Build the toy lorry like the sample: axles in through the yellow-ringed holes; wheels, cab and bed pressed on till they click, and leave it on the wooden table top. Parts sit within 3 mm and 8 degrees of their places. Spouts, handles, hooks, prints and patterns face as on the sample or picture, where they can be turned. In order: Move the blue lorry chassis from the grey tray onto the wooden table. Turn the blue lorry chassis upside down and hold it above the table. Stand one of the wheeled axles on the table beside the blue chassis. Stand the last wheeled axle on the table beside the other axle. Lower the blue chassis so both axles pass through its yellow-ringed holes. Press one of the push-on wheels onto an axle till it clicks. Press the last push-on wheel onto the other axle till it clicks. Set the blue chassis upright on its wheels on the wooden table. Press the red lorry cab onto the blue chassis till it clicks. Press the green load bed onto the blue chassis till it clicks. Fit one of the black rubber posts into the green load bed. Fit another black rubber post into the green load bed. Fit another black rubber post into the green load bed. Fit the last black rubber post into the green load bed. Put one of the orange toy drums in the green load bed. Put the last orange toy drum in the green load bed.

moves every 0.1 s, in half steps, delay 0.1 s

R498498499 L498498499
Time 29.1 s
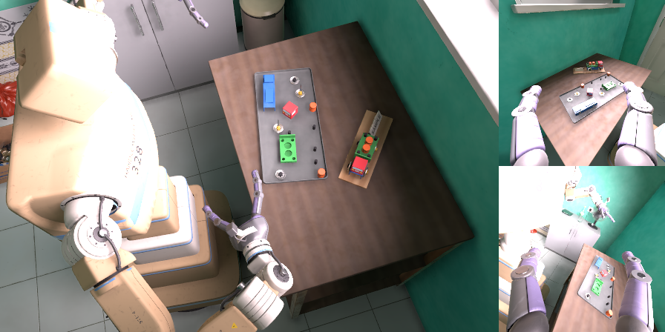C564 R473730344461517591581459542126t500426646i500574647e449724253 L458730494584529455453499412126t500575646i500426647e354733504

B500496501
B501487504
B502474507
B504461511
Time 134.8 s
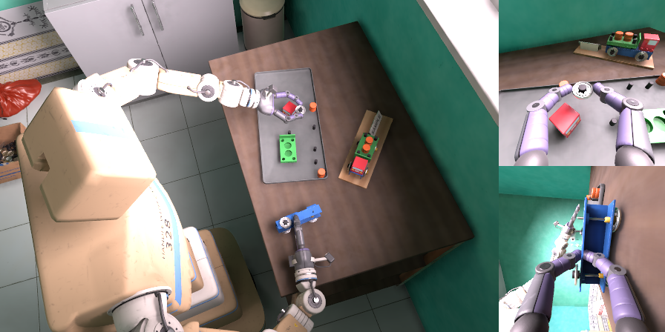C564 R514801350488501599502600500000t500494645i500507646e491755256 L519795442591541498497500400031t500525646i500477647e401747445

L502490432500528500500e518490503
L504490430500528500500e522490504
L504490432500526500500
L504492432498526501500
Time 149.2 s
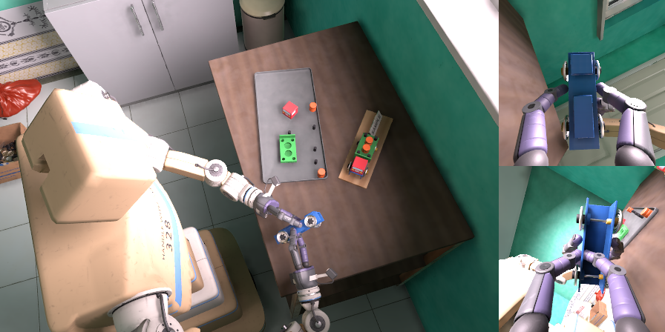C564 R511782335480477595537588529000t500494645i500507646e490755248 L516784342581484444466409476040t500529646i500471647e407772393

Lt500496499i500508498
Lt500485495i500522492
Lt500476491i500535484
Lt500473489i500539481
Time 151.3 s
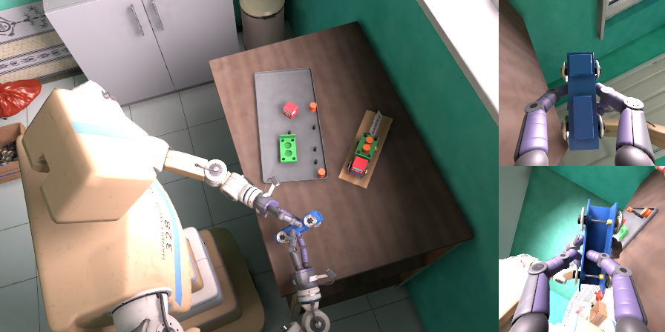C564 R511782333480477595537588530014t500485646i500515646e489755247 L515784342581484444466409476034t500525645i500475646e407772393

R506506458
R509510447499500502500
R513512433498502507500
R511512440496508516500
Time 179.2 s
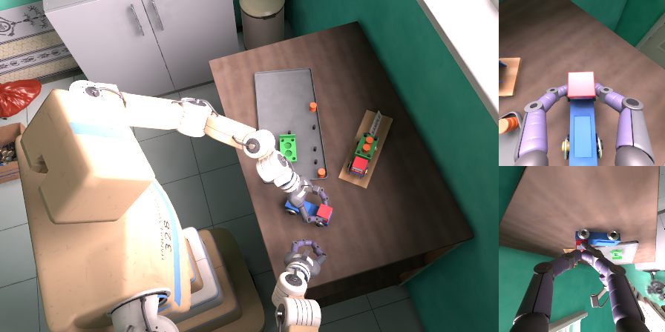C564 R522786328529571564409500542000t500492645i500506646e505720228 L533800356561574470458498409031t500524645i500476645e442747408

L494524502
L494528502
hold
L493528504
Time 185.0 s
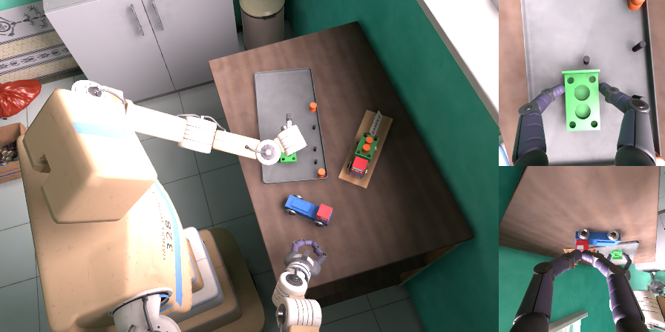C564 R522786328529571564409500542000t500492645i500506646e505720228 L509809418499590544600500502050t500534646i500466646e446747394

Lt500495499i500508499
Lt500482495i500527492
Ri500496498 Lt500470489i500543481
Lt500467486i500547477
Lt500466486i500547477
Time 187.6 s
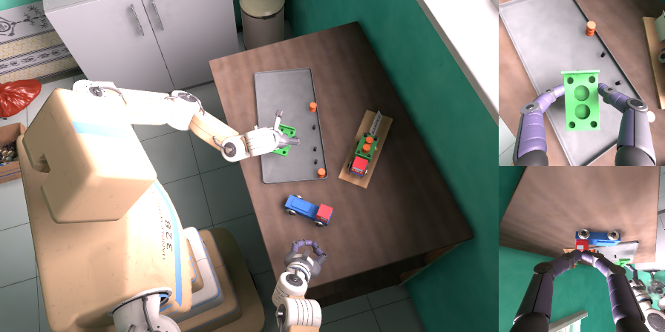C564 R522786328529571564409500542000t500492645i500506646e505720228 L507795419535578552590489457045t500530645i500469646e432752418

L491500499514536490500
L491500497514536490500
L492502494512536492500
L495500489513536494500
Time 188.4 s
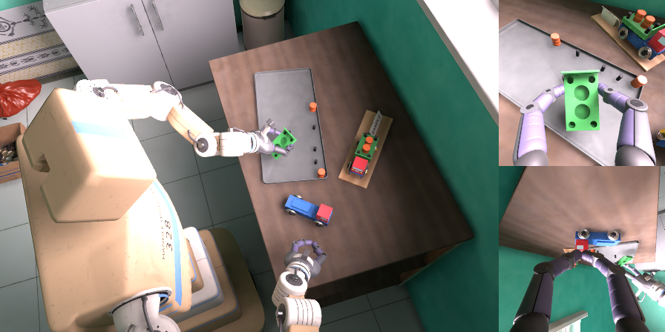C564 R522786328529571564409500542000t500492645i500506646e505720228 L507796415566565538555493417045t500530645i500469646e416756429

L507498469507538504500e460526485
L510496464506538505500e470526476
L512496459502538508500e481528464
L514496456503538510500e495526456
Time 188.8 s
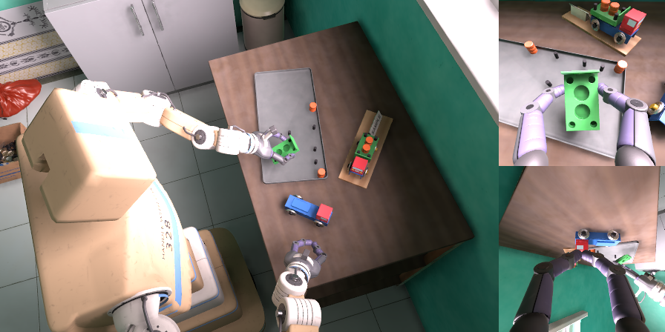C564 R522786328529571564409500542000t500492645i500506646e505720228 L509796408572566522531498405045t500530645i500469646e408761426

L515498454504538513500
L518498449503536516500
L519496446503536518500
Ri500496498 L522496443502536520500
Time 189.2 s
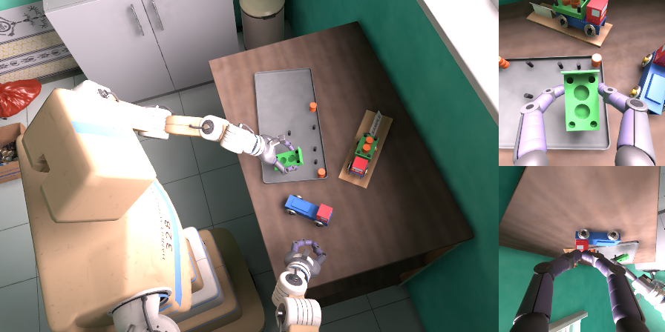C564 R522786328529571564409500542000t500492645i500506646e505720228 L513796397569573506506502400045t500530645i500469646e409766416

L524494440502534520500
L525494438503534522500
Ri500496499 L523494439503534522500e582464446
L524494440503532522500
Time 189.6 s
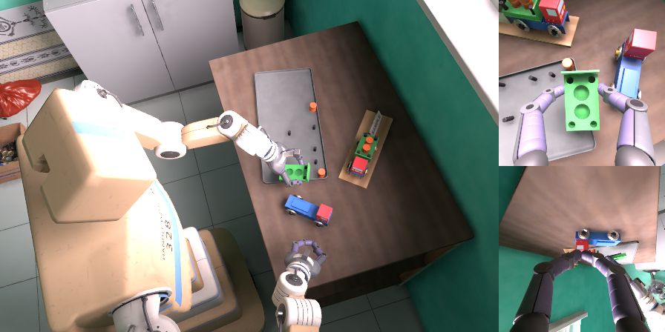C564 R522786328529571564409500542000t500492645i500506646e505720228 L518796385557582492482503402045t500530645i500469646e422765400

L522494443504532520500
L518494450503528518500
L514494464502520512500
L508494477500512508500e535468500
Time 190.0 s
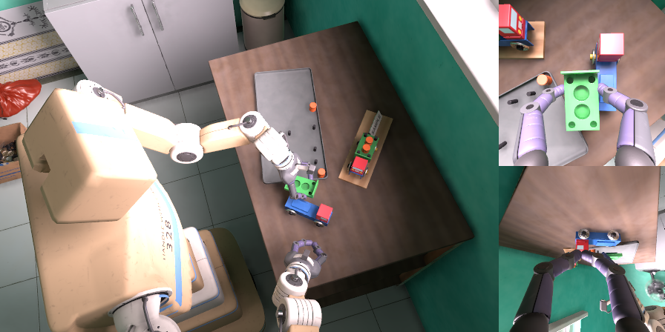C564 R522786328529571564409500542000t500492645i500506646e505720228 L523795373543589483461501408045t500530645i500469646e436756393

L500496492499506504500
L498496499
hold
hold
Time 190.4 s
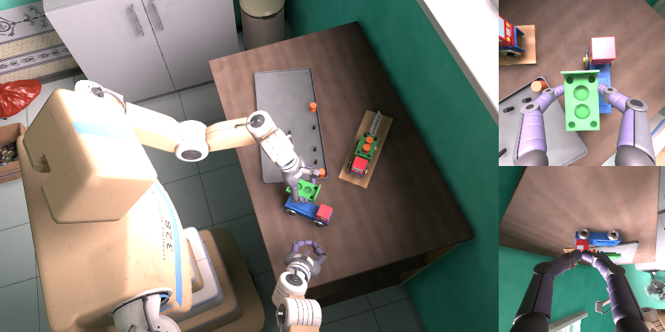C564 R522786328529571564409500542000t500492645i500506646e505720228 L523795371540590482457500410045t500530645i500469646e441752392

hold
hold
hold
hold
Ri500497498
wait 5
L495500489502500499500
L493504477502500501500e504496501
L491508465e509492501
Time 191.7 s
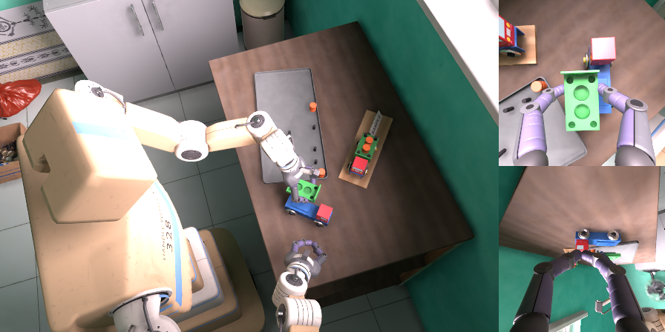C564 R522786328529571564409500542000t500492645i500506646e505720228 L523796371540590482458501409045t500530645i500469646e440753392

L492512461501502502500e511488501
L491510465501502502500e508490500
L492506475e508490500
L494504487
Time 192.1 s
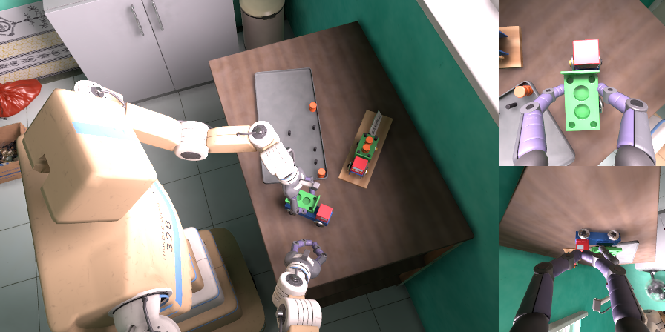C564 R522786328529571564409500542000t500492645i500506646e505720228 L522798363538591483457501410045t500530645i500469646e441751392

L497502497
L496504501
L497504503
L496506501
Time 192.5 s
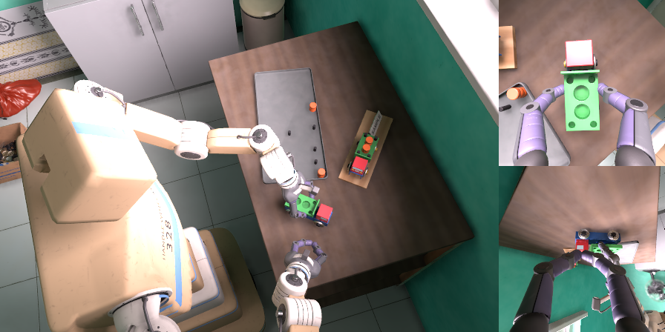C564 R522786328529571564409500542000t500492645i500506646e505720228 L522800361538591483457501410045t500530645i500469646e442751392

L496506501
L496506501
L496504501500500500500
L498502501
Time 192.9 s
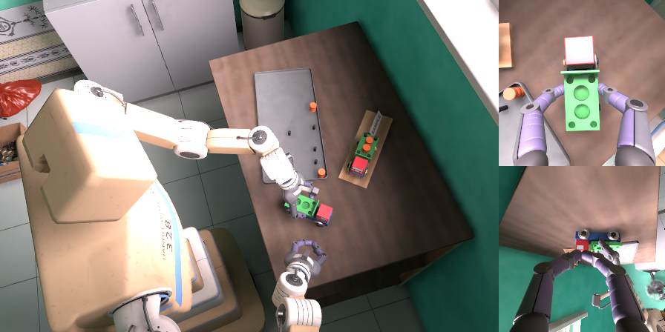C564 R522786328529571564409500542000t500492645i500506646e505720228 L522802362538591483457501410045t500530645i500469646e441752393

hold
L496500501
hold
hold
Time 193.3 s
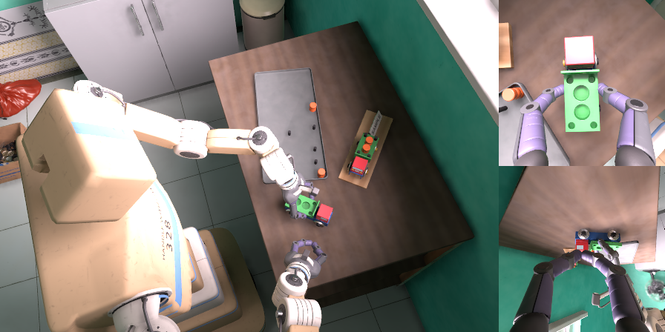C564 R522786328529571564409500542000t500492645i500506646e505720228 L522802361538591483457501410044t500530645i500469646e441752393

L496504501
L496506501
L496508501
L496510501
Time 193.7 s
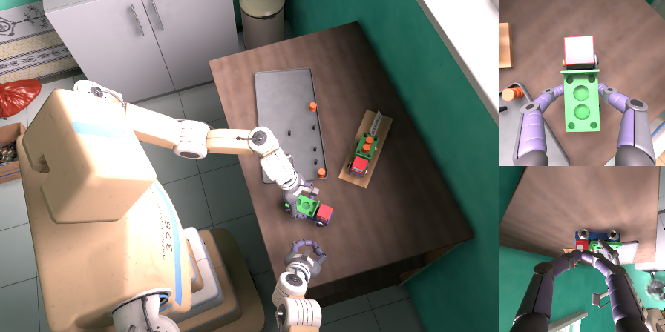C564 R522786328529571564409500542000t500492645i500506646e505720228 L522802361538591483457501410044t500530645i500468646e441752393

hold
hold
L495504504
L495500504t500475492i500538486
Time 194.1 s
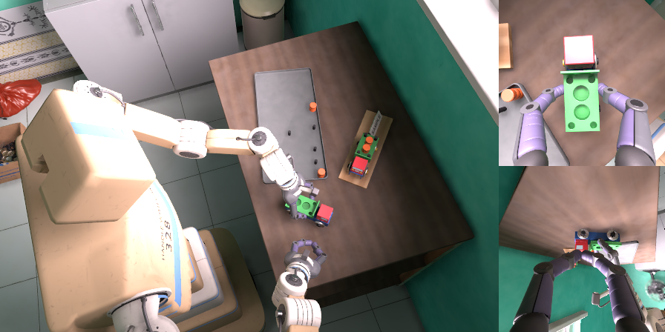C564 R522786328529571564409500542000t500492645i500506646e505720228 L522802361539591483457501410044t500530645i500468646e441752393

L494498502501500502500t500491498i500514497
Lt500501500i500499500
Lt500503500i500497500
Lt500505500i500496500
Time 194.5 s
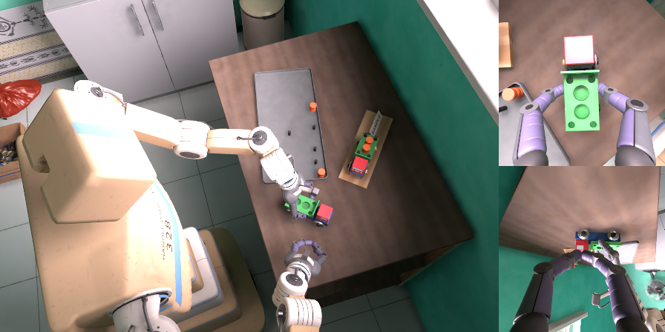C564 R522786328529571564409500542000t500492645i500506646e505720228 L522802361538591483457501410047t500531645i500467646e441752393

Lt500509500i500493500
L496492501t500508501
L497474503t500505501i500496501
L495456510499498498500t500493501i500507501e510492497
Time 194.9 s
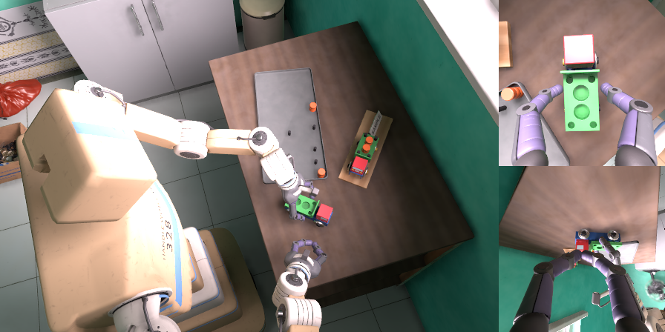C564 R522786328529571564409500542000t500492645i500506646e505720228 L522802362538591483457501410061t500539645i500461646e441752393

L494446535498490492500t500488500i500512500e498502507
L493448565495482485500t500488500i500512500e481518520
L495474585495474478500t500488500i500512500
L496500597495470476500
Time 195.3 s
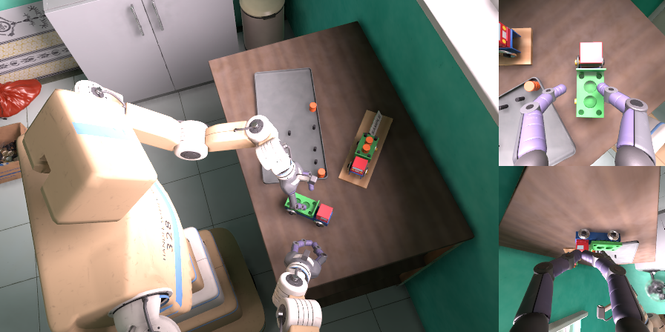C564 R522786327529571564409500542000t500492645i500506646e505720228 L521793368544588484463502407044t500530646i500469647e440753394

L498514601494470475500t500491498i500513497
L499516601494470473500t500496500i500505500
L500516596494470473500t500490497i500514496
L500514588495472476500t500480492i500527488
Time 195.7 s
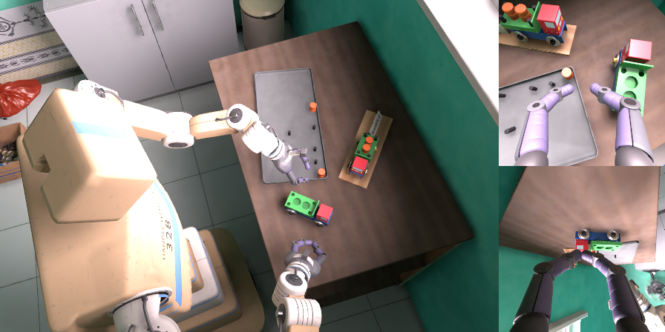C564 R522786328529571564409500542000t500492645i500506646e505720228 L522794388561579492483503401022t500520645i500481645e426761408

L499508565497480482500t500495499i500508498
L499504544498486486500t500507503i500491504
L498502521
hold
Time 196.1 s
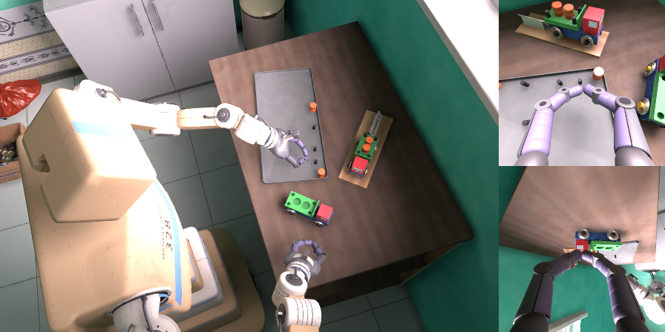C564 R522786328529571564409500542000t500492645i500506646e505720228 L523797402571570500499501400004t500512644i500492643e417763417

Lt500503501
Li500498500
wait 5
L498498499
hold
hold
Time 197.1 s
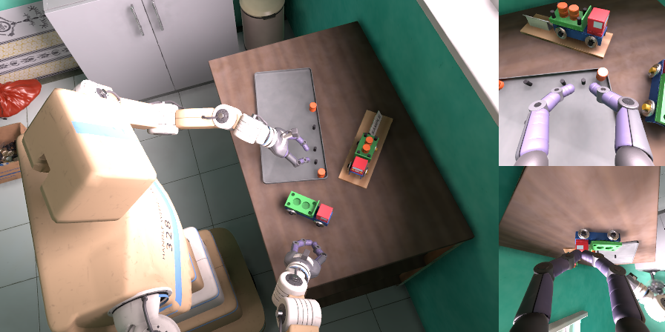C564 R522786328529571564409500542000t500492645i500506646e505720228 L523797403572570500500501400022t500520646i500481647e416763417

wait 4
L508510500e512492505
L519524500
L527532500
L527534498
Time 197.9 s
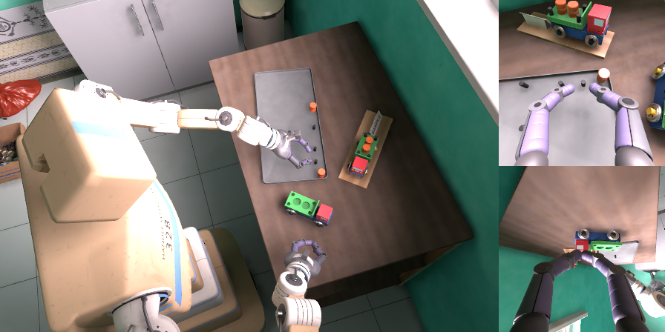C564 R522786328529571564409500542000t500492645i500506646e505720228 L526801403572570500500501400022t500520646i500481647e417762418

L522530497
L516522499t500494500i500505500
L510512499
L504504501t500494500i500505500
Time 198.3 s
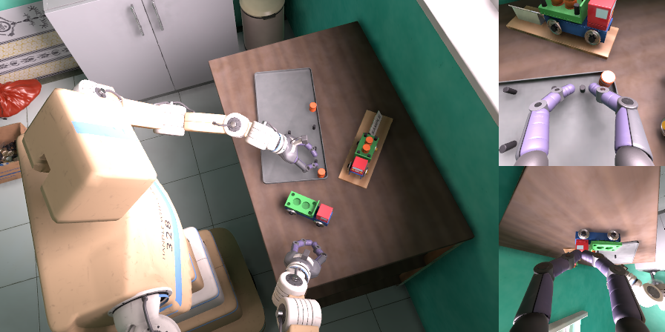C564 R522786328529571564409500542000t500492645i500506646e505720228 L530807403572570500500501400018t500517646i500483647e421761415

Lt500494500i500505500
Lt500494500i500505500
Lt500494500i500505500
Lt500494498i500508497
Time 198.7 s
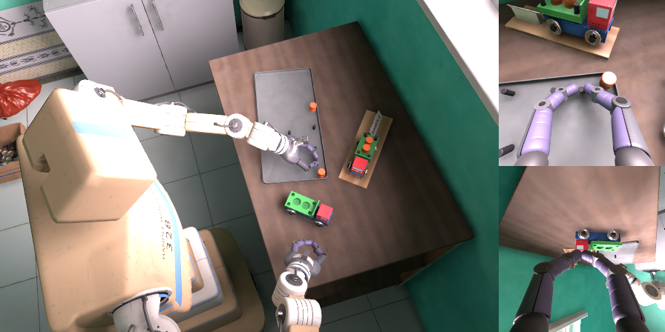C564 R522786328529571564409500542000t500492645i500506646e505720228 L531807403572570500500501400006t500511647i500487647e422761415

Lt500483490i500526486
Lt500473482i500540472
L498498501t500471480i500543468
Li500542469
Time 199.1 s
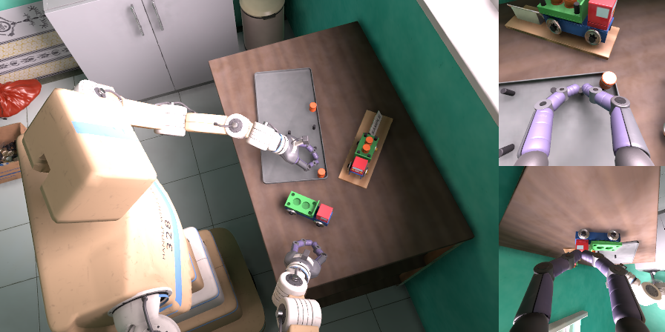C564 R522786328529571564409500542000t500492645i500506646e505720228 L531807403572570500500501400001t500507645i500489646e422761415

Lt500473482i500542470
hold
hold
L496480499
L494460495499502498500
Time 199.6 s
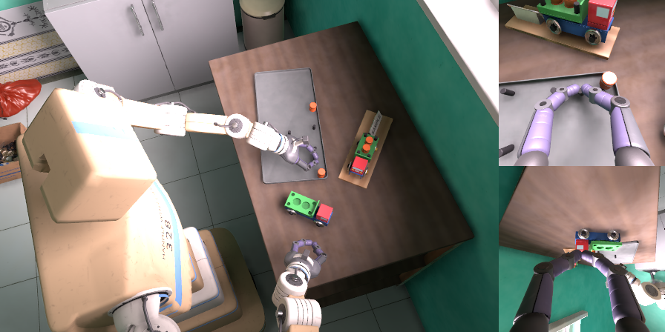C564 R522786328529571564409500542000t500492645i500506646e505720228 L531807403572570500500501400001t500507644i500489645e422761415

L485442484501508498500
L473432466505516494500e487502512
L461438447508524493500e479506513
L456456432508530493500e479508506
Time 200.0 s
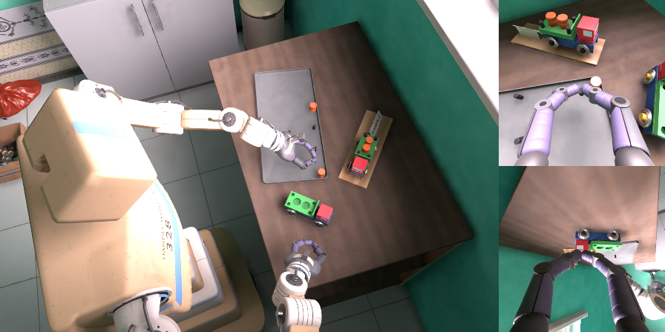C564 R522786328529571564409500542000t500492645i500506646e505720228 L527795398574567496492503400001t500507644i500489645e420761416

L462474417506532494500e488508493
L471484404501532498500e503506482
L484496398499528502500e522502468
L492502400496524507500e534498460
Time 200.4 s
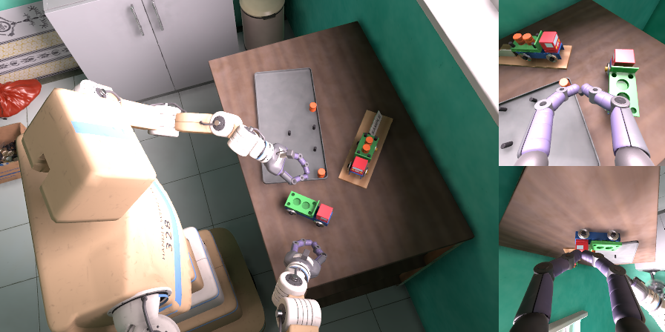C564 R522786328529571564409500542000t500492645i500506646e505720228 L521791380573566483471507404001t500507644i500489645e417763416

L498506404495520510500e537496457
Ri500496499 L499506415494518508500
L498504438495514506500
L498502459497510503500
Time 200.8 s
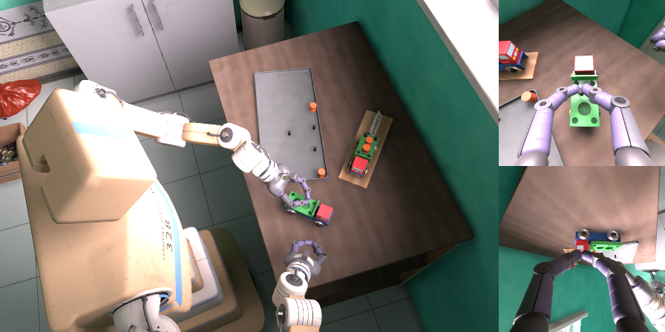C564 R522786328529571564409500542000t500492645i500506646e505720228 L520793361566569471458502409001t500507644i500489645e423763407

L496500480
L496498495500502500500
hold
hold
L498496501
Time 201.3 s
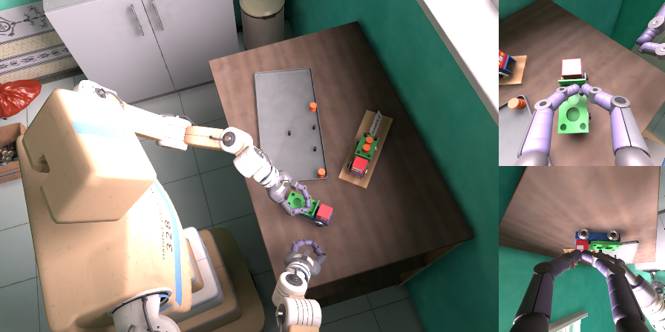C564 R522786328529571564409500542000t500492645i500506646e505720228 L520793357565569469455501410001t500507644i500489645e425763405

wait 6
L503502497t500474484i500542469
L510508493499502498500
L514510491
L511506495
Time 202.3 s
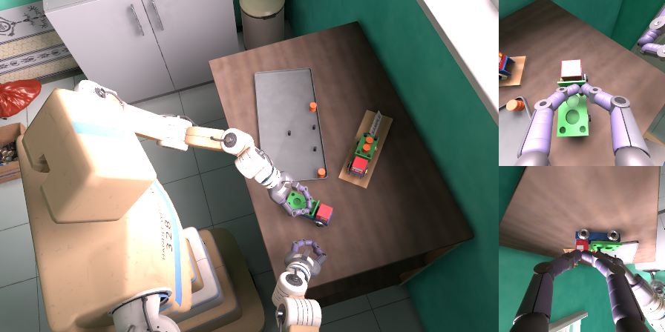C564 R522786328529571564409500542000t500492645i500506646e505720228 L521794357565569468455501411001t500507645i500489645e426762404

L506504498
L500504500499500498500
L498504501
L496506501
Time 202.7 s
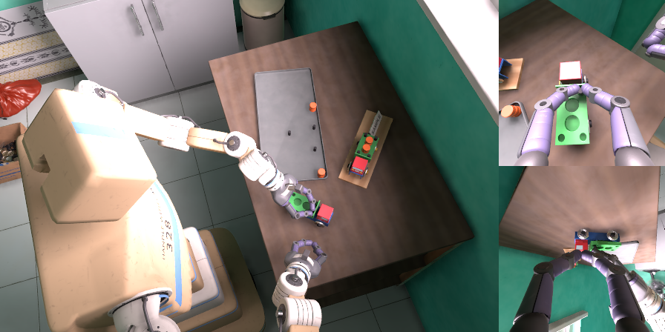C564 R522786328529571564409500542000t500492645i500506646e505720228 L524796356565568468455501411001t500507645i500490645e427762404

L496506501
L496508501
Rt500502499 L496510501
Ri500497498 L497512503
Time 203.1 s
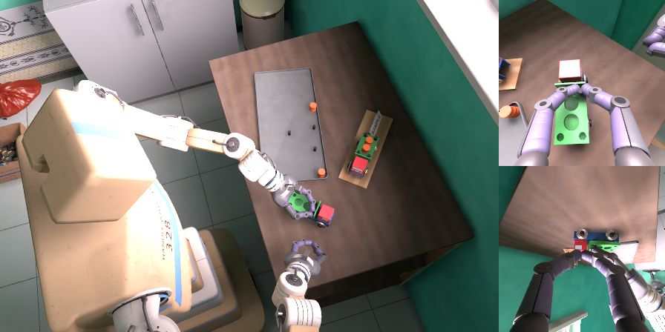C564 R522786327529571564409500542000t500492645i500506646e505720228 L524796355566568468455501411001t500507645i500490645e426762404

hold
hold
Ri500497499
hold
L495508504
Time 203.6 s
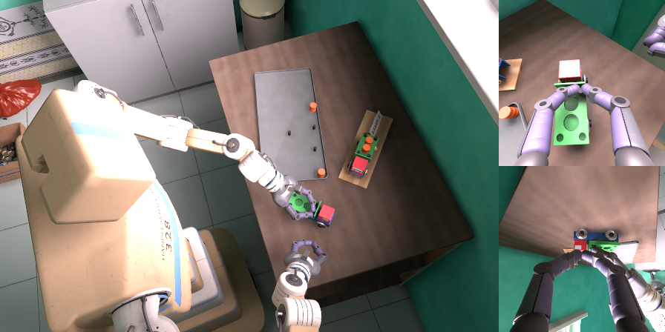C564 R522786327529571564409500542000t500492645i500506646e505720228 L524797355566568467455501411001t500507645i500490645e426762404

L491496505
L489484505
L486478509
L481476508
